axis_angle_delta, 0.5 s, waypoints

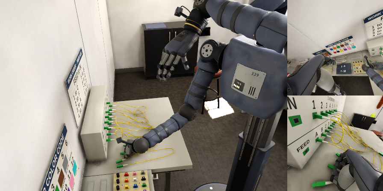R 540 -347 898, 37 -24 -90, -54 -84 0, 0, tips 18 35 106, 19 56 107, 6 43 69, -10 40 61, -21 39 55. L 433 -85 1471, 0 0 -100, -100 0 0, 96, tips 15 12 123, 21 -106 124, 4 -106 125, -13 -107 122, -28 -104 102. Base. Camera 863 419 1787, -44 -73 -53, -84 54 -5

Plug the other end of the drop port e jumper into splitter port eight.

right position: -0.8 0.1 1.3; rotation: -0.01 0.00 1.00 0.5; thumb: 0.2 1.7 -0.9; index: 0.3 -1.6 -1.0; middle: 0.0 0.1 -0.4; ring: 0.0 0.0 -0.4; little: 0.0 0.1 -0.3
left position: 0.0 0.0 0.0
base: 0.0 0.0 0.0
